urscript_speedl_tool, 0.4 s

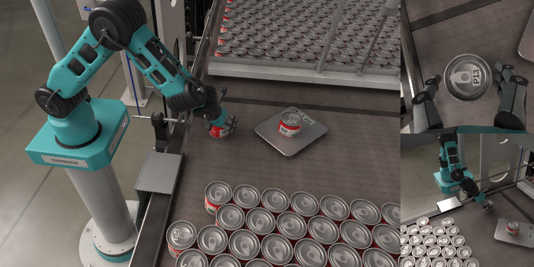R 62 675 725, 23 82 53, 91 1 -42, 93, tips 0 -55 122, 19 53 123, 0 54 123, -19 53 123. Camera 726, 0 71 70, 100 1 0

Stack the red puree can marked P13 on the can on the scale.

speedl(in_tool([0.000, 0.000, 0.000, 0.00, 0.00, 0.00]), a=5)
rq_move(68)
set_thumb([0.000, 0.022, 0.000])
set_index([0.000, -0.021, -0.001])
set_middle([0.000, -0.026, -0.001])
set_ring([0.000, -0.021, 0.000])
